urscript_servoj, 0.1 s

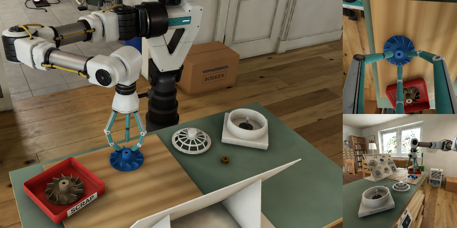R joints 105 75 -93 114 -87 94 -119, 443 -325 76, 1 0 -100, 92 -39 1, 41, tips 0 -27 200, 23 13 199, -23 14 200. Torso joints 258. Camera 1292 -591 826, -73 36 -58, 40 91 6
servoj([1.8364, 1.3152, -1.6182, 1.9864, -1.5104, 1.6405, -2.0695])
rq_move(196)
set_thumb([0.000, -0.027, 0.200])
set_index([0.023, 0.013, 0.199])
set_middle([-0.023, 0.014, 0.200])
set_torso([0.258])

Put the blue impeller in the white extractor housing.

servoj([1.7935, 1.3247, -1.6347, 2.0030, -1.5442, 1.5906, -2.0638])
rq_move(197)
set_thumb([0.000, -0.025, 0.200])
set_index([0.022, 0.013, 0.199])
set_middle([-0.022, 0.013, 0.200])
